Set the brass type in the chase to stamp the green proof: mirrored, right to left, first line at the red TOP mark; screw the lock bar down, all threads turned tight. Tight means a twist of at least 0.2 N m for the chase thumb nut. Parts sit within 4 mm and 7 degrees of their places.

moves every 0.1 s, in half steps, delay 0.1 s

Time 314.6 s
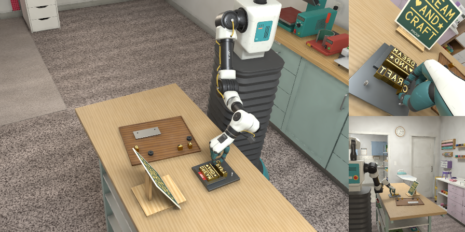C538 R561793543498600499410498457007t516532624i517563625m506545563r490543556l478542550e580754635

R494494498
R490494497
R492496497
R494496498
hold
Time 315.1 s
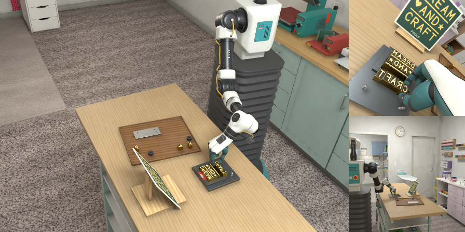C538 R559793542498600499410498457007t516532624i517563625m506545563r490543556l478542550e579753634

R500496502
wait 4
R500496504
hold
hold
hold
Rt502514496i501486495
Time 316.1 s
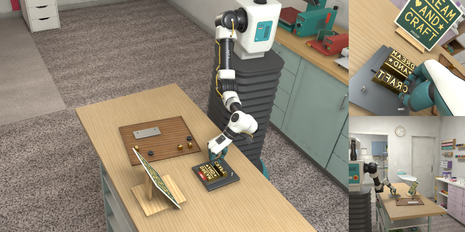C538 R559793542498600499410498457007t516532624i517563625m506545563r490543556l478542550e579753634

Rt500499500i500499500
Rt500498500i500502500
Rt500496500i501504500
Ri500504500
Ri500503500
